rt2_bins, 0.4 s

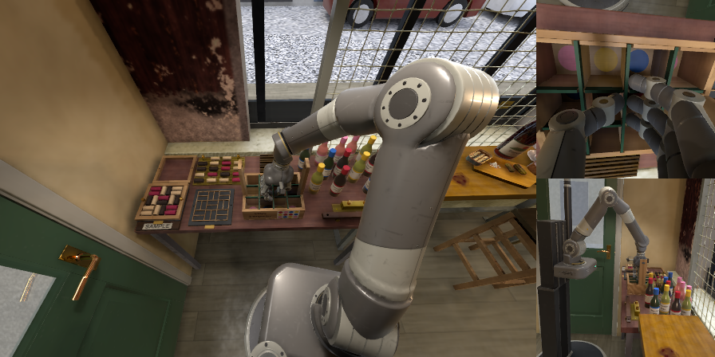R 466 231 956, -4 12 -99, -22 97 13, 2, tips 0 -14 175, 30 12 178, 0 12 178, -30 12 178. Base. Camera 13 171 1663, 59 11 -80, 18 -98 0

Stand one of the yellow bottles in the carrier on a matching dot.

0 132 121 196 128 128 128 241 128 126 128 128 130 128 128 130 128 128 130 128 128 128 128
